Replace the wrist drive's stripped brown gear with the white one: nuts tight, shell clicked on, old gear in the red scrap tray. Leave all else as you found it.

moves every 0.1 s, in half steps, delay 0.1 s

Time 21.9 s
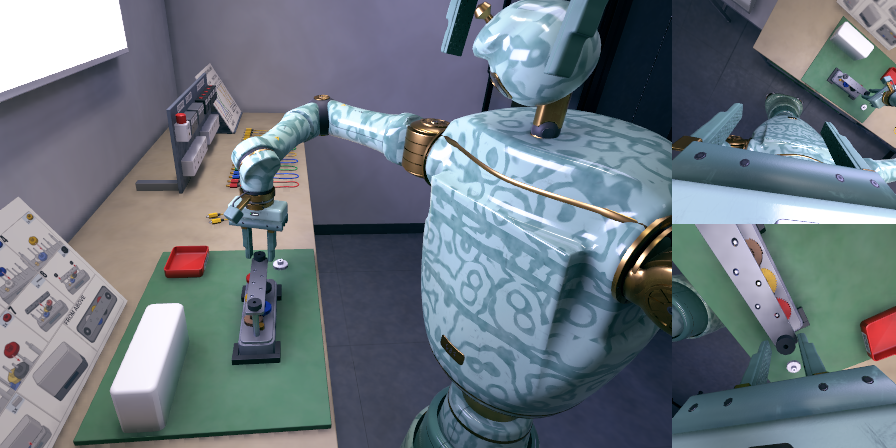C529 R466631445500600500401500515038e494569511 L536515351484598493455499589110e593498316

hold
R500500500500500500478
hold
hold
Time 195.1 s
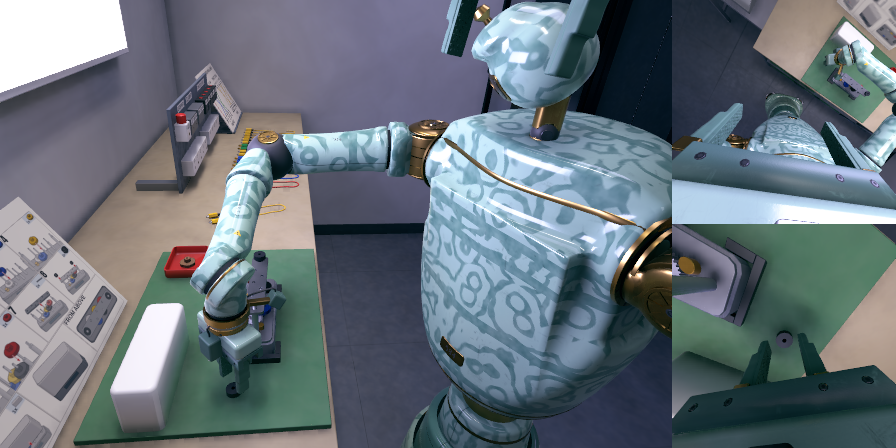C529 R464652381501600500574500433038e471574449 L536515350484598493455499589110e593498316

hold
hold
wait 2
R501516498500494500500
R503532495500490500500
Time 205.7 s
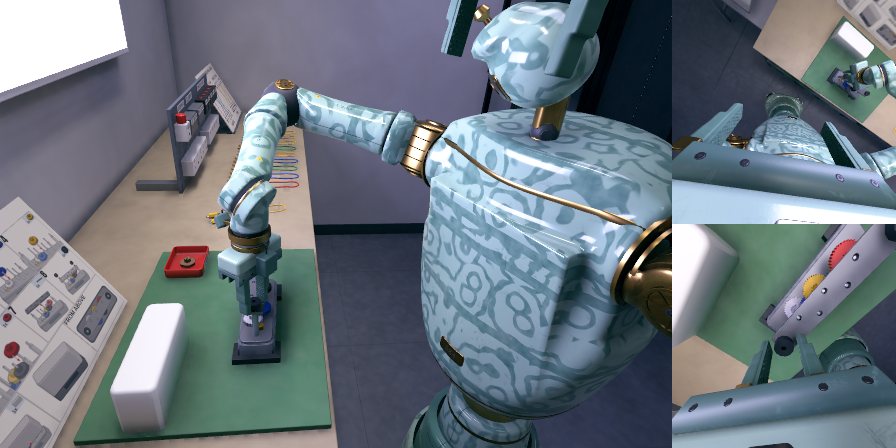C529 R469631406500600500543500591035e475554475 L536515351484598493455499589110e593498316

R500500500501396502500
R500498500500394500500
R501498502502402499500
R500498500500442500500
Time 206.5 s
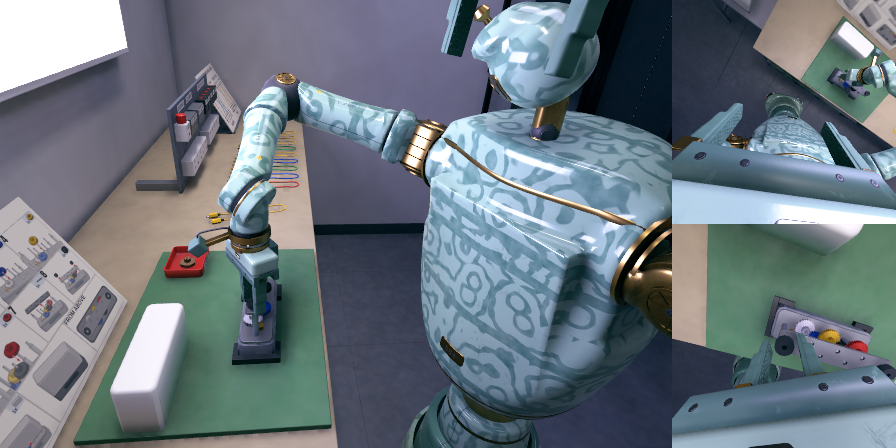C529 R469631406501600500441501580035e475551473 L536515351484598493455499589110e593498316

hold
hold
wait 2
R500498500500546500500
R500500500500590500500e498504501
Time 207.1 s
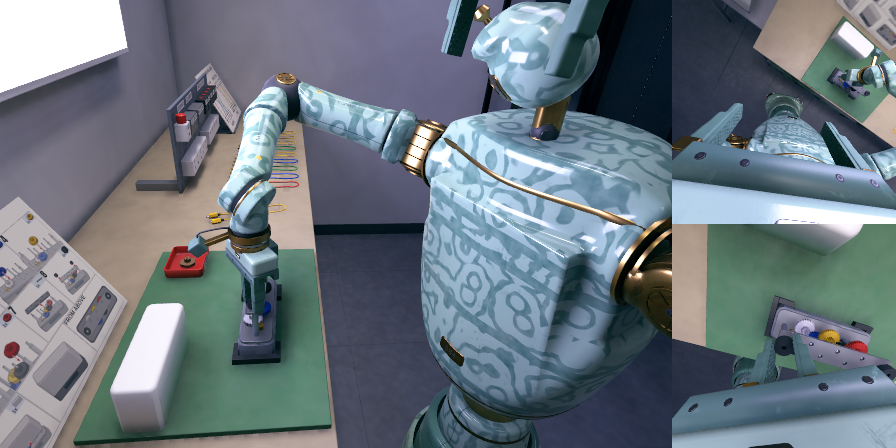C529 R469631406501600500440501580025e475551474 L536515351484598493455499589110e593498316

R500498500500602500500
R500498500500604500500
R500498500498604501500
R500498500498604499500
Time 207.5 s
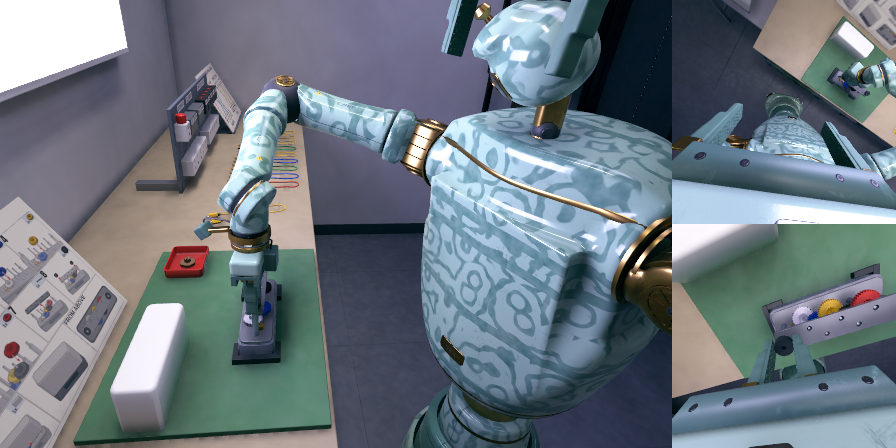C529 R469631406500600500511500599025e475553474 L536515351484598493455499589110e593498316

R500498500498604499500
R500498500498604501500
R500498500498604501500e500510506
R500498500498604501500
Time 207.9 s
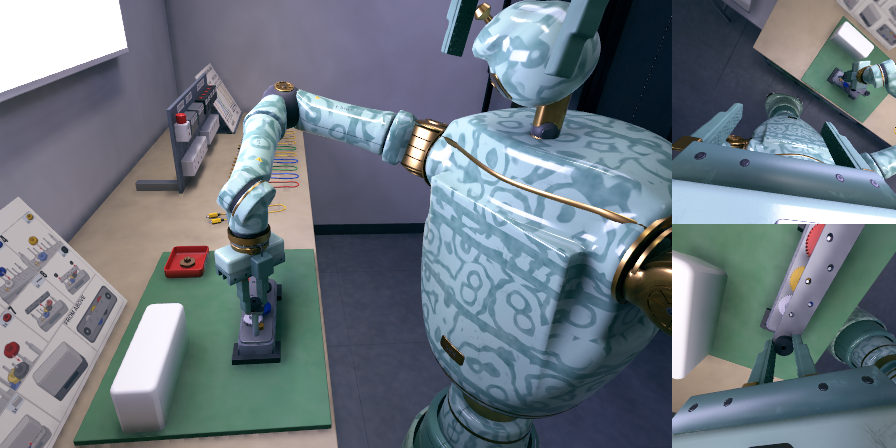C529 R469631406501600500579499561025e475556475 L536515351484598493455499589110e593498316

R500498500498606501500
R500498500498604501500
R500498500498604501500
R500498500498604501500e501506502
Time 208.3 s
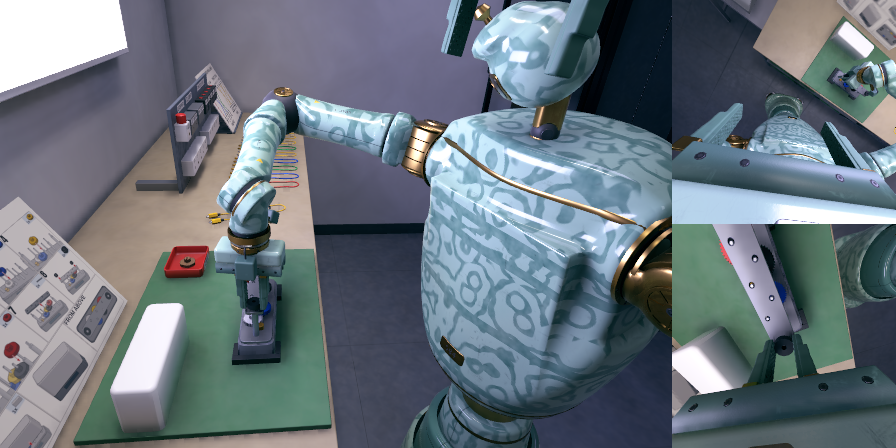C529 R469631406501600500599499486025e475559476 L536515351484598493455499589110e593498316

R500498500498604501500
R500498500498604501500
R500498500498604501500
R500498500498606501500
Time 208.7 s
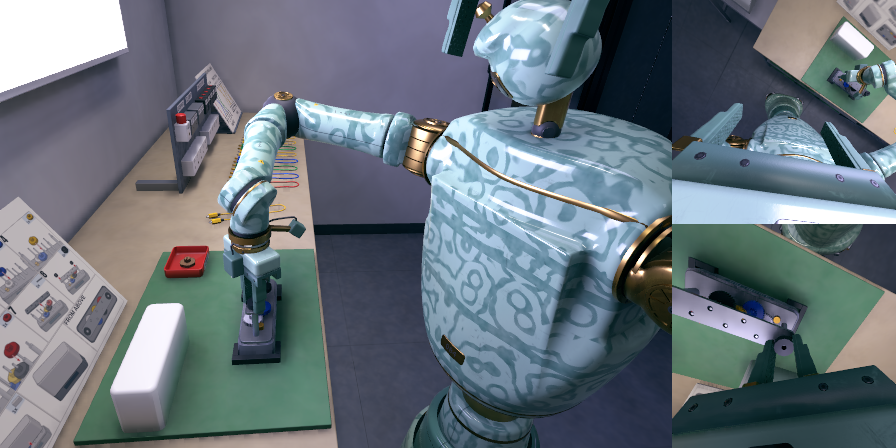C529 R469631406500600500558500419025e474561476 L536515351484598493455499589110e593498316

R500498500498606499500
R498498501498606499500
R498498501498604499500
R500500500498604501500
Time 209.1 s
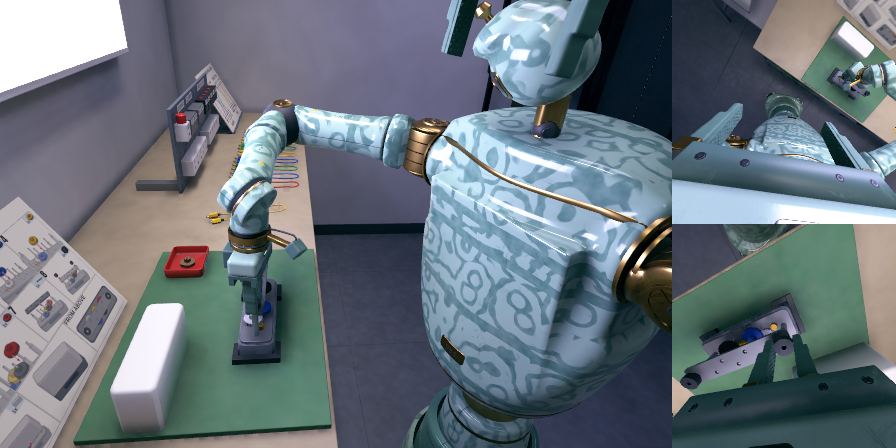C529 R469631406500600500482500402025e474565477 L536515351484598493455499589110e593498316

R501500502498606501500
R499500502498604501500e501512504
R499500502498604501500
R499498502498596501510
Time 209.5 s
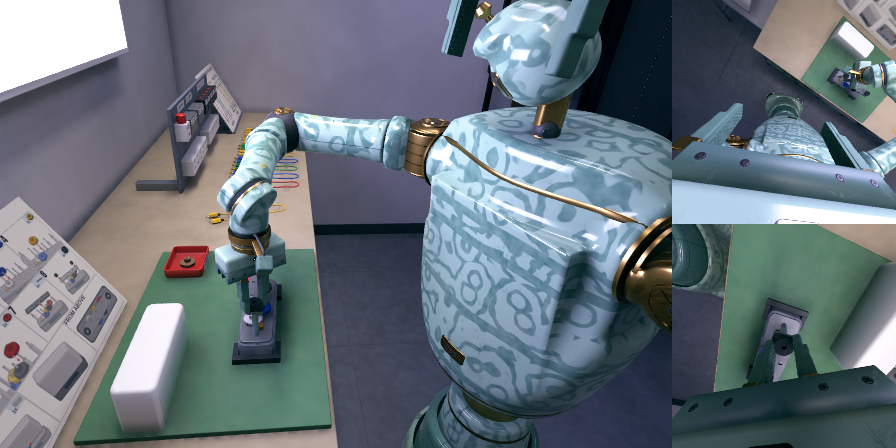C529 R469631406500600500416500445025e474569477 L536515350484598493455499589110e593498316

R499498502498558501500
R501500502500520500500
R502500499
R502500499500492500500
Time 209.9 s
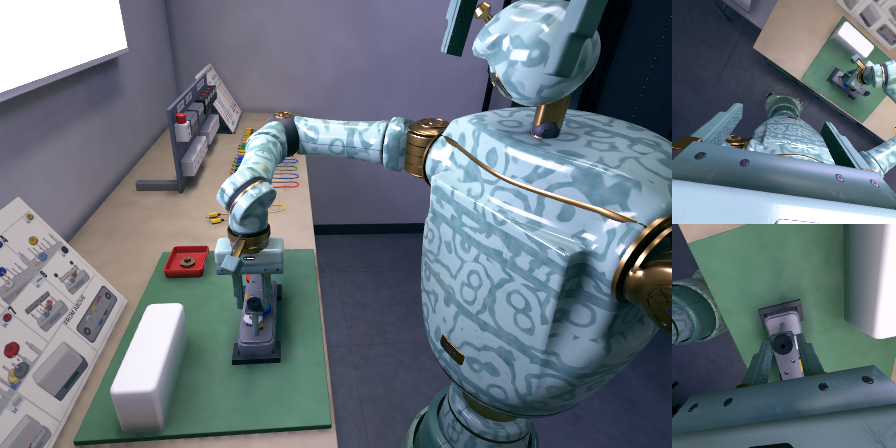C529 R469631406500600500401500489035e475572478 L536515351484598493455499589110e593498316

R502498499500454500500
R500498500500416500500
R500500500500398500500
R502500499501396502500
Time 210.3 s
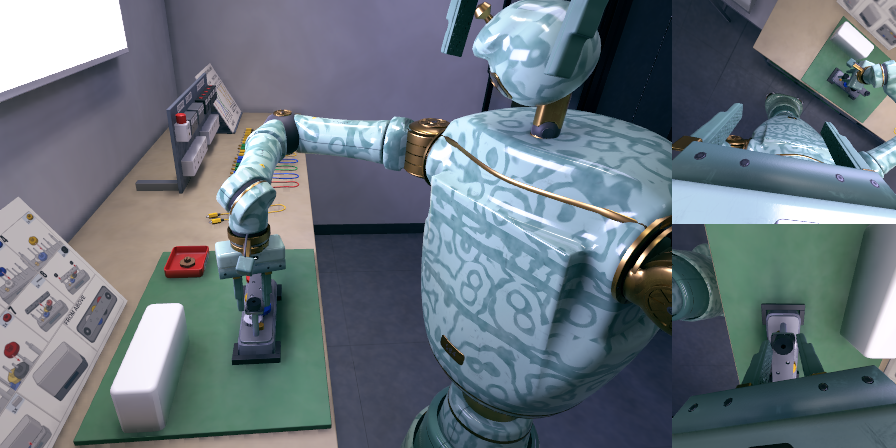C529 R469631406501600500410501457035e474570478 L536515351484598493455499589110e593498316

R502498499501396502500
R500498500501394502500
R502500499500394500500
R502498499500396500500
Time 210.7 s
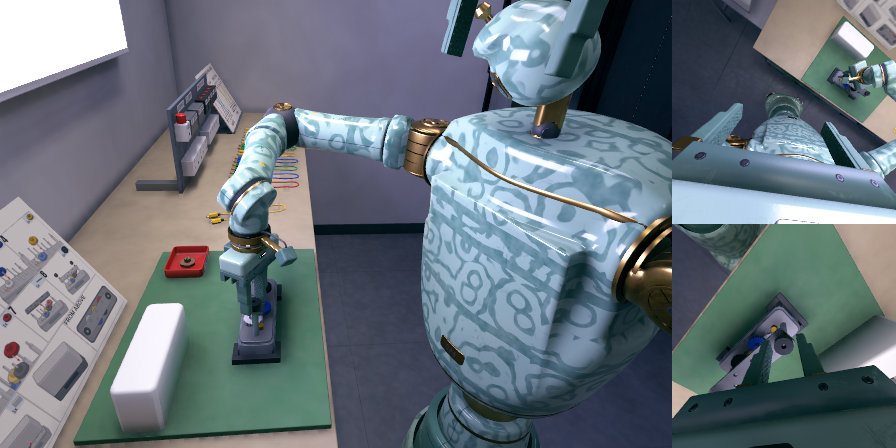C529 R469631406500600500469500405035e474566477 L536515351484598493455499589110e593498316

R501498502502396501500e499476496
R500500500501396502500
R500498500500396500500
R500498500500396500500
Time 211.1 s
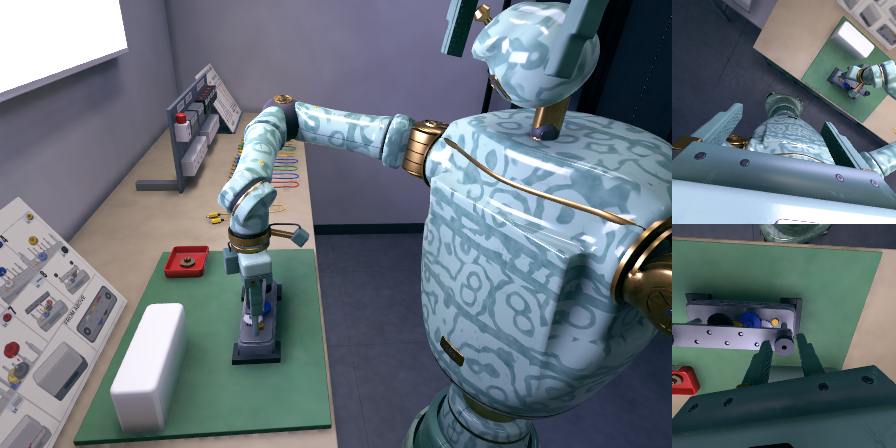C529 R469632406500600500547500412035e474562477 L536515350484598493455499589110e593498316

R500500500501396502500
R502498499502394501500
R502498499502396499500
R500500500500396500500
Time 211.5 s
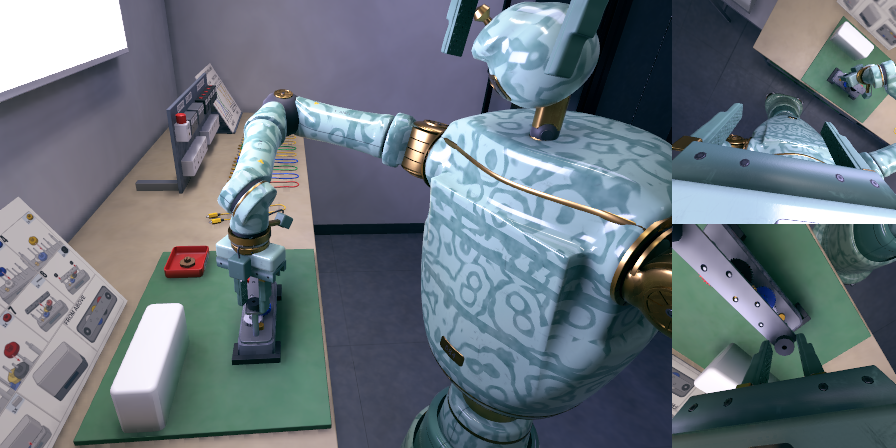C529 R469631406500600500596500473035e474559476 L536515351484598493455499589110e593498316

R501500502500396500500
R501498502500396500500
R502498499500394500500e502480493
R502498499501396502500
